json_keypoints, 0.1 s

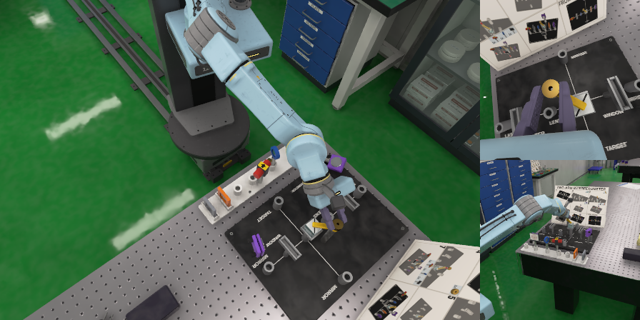R 874 8 135, 78 8 -62, 10 -99 0, 25. Camera 1010 -309 860, -44 22 -87, 40 92 3
{"arm": {"points": [780.6, -1.3, 209.7, 872.0, 30.4, 135.3, 876.6, -14.1, 135.5]}}

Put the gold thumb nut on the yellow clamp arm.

{"arm": {"points": [778.3, 17.1, 208.7, 873.0, 19.3, 134.3, 871.4, -0.7, 134.4]}}
